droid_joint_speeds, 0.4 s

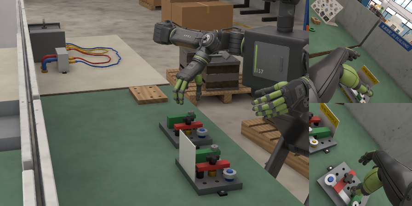R joints 101 38 -90 125 59 -89 91, 454 -91 159, 8 2 -100, 100 -5 8, 73, tips 14 3 124, 24 90 125, 6 91 125, -10 40 62, -22 40 56. L joints 25 40 9 126 51 -70 85, 517 259 264, 53 -78 -32, -83 -56 -1, 96, tips 15 12 123, 21 -106 124, 4 -106 125, -13 -107 122, -28 -104 102. Torso joints 382. Base. Camera 1610 1066 710, -61 -72 -33, -76 65 -1

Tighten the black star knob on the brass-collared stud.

[0.08, 0.09, 0.09, 0.24, -0.10, -0.09, 0.13, 0.23, 0.000, 0.000, 0.000, 0.000, 0.000, 0.000, 0.000, 0.000, 0.000, 0.000, 0.000, 0.002, 0.000, 0.000, 0.003, 0.00, 0.00, 0.00, -0.01, 0.00, 0.00, 0.00, 0.00, 0.000, 0.000, 0.000, 0.000, 0.000, 0.000, 0.000, 0.000, 0.000, 0.000, 0.000, 0.000, 0.000, 0.000, 0.000, 0.000, 0.000, 0.000, 0.000]
